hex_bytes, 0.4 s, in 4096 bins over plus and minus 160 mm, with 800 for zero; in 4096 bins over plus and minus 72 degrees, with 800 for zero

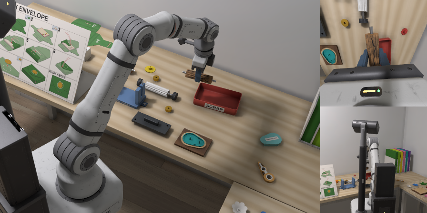R 216 1069 1253, 1 100 6, 35 -6 94, 29. Base. Camera 1205, 4 70 71, 100 -6 0

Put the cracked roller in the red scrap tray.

4AD912A717F980B7DCD56800800800
